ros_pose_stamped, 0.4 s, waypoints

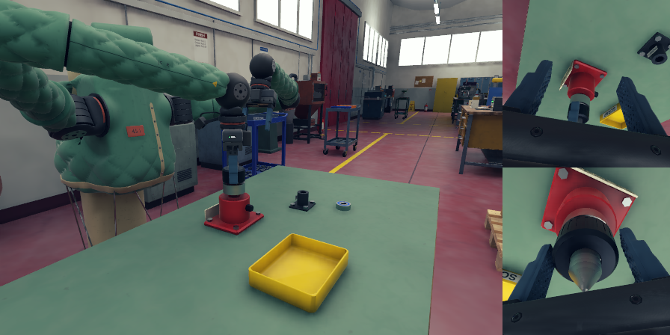R 693 -131 132, 0 0 -100, -60 80 0, 69. L 602 108 227, 9 -34 -94, 97 26 0, 70. Base. Camera 1147 -707 337, -55 80 -25, 82 57 -1
right_pose: {position: {x: 0.6930, y: -0.1315, z: 0.1318}, orientation: {x: 0.317, y: -0.948, z: 0.001, w: 0.001}}
right_gripper: {position: 0.0687}
left_pose: {position: {x: 0.6022, y: 0.1083, z: 0.2275}, orientation: {x: 0.600, y: 0.780, z: -0.108, w: 0.140}}
left_gripper: {position: 0.0700}
base: {forward: 0.0000, left: 0.0000, turn_left: 0.000}

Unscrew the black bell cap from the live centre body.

right_pose: {position: {x: 0.6933, y: -0.1316, z: 0.1322}, orientation: {x: -0.137, y: -0.991, z: 0.001, w: 0.001}}
left_pose: {position: {x: 0.6022, y: 0.1084, z: 0.2272}, orientation: {x: 0.600, y: 0.780, z: -0.108, w: 0.140}}
